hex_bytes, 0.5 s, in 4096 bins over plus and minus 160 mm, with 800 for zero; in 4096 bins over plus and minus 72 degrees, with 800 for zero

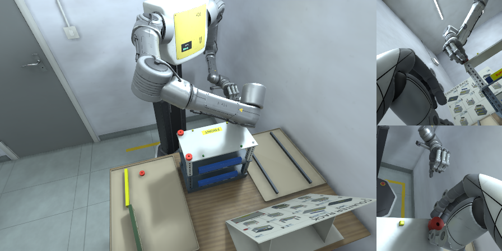R 214 598 635, -1 100 0, 25 1 97, 18, tips 16 33 134, 26 67 135, 7 67 135, -11 47 60. L 240 708 901, 17 42 -89, -8 91 41, 19, tips 12 -8 134, 22 -42 120, 5 -43 116, -11 -41 115. Base. Camera 871, -2 71 71, 100 2 0

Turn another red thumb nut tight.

8057F58017FA800D3CF8A7FA7D780A8008008007F780F8068008008008057FE801800800800D21800800800800800800800800800800800800800800800
